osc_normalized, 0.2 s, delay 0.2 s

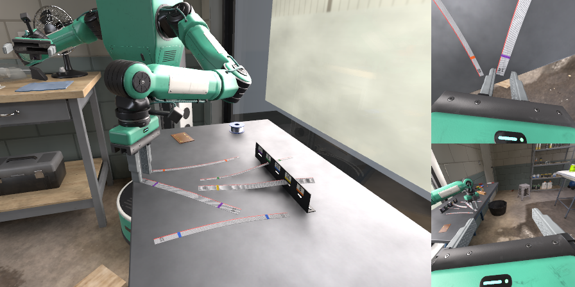R 512 -65 1110, 60 79 -10, 80 -60 9, 110. L 628 514 876, 0 -1 -100, 98 19 0, 28. Camera 983 912 1173, -79 -46 -41, -50 87 -1

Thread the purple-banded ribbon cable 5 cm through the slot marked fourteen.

[0.000, 0.000, 0.000, 0.000, 0.000, 0.000, -1.00, -0.020, 0.264, 0.091, 0.002, -0.001, -0.037, 0.49]
